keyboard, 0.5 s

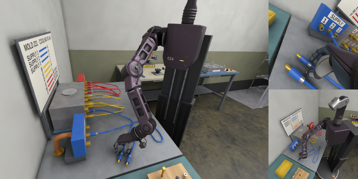R -25 559 425, -10 99 -13, -98 -7 21, 25, tips 13 21 104, 20 59 105, 5 58 105, -8 34 56, -18 33 50. Base. Camera 572, 3 44 90, 100 -7 0

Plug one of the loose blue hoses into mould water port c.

> f3 x9 thumb 0 4 0 index 0 -6 0 middle 0 -4 0
